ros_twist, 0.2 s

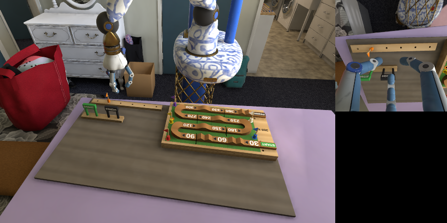R 317 -350 128, 0 1 -100, 58 81 1, 46, tips 0 -31 147, 27 15 146, -27 15 147. Base. Camera 1018 -97 594, -76 -5 -65, -7 100 0

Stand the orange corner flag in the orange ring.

twist: {linear: {x: -0.064, y: -0.194, z: -0.092}, angular: {x: -0.01, y: 0.02, z: 1.14}}
gripper: {position: 0.045}
thumb: {thumb_x: 0.000, thumb_y: 0.000, thumb_z: 0.000}
index: {index_x: 0.000, index_y: 0.000, index_z: 0.000}
middle: {middle_x: 0.000, middle_y: 0.000, middle_z: 0.000}
cmd_vel: {linear: {x: 0.000, y: 0.000}, angular: {z: 0.00}}
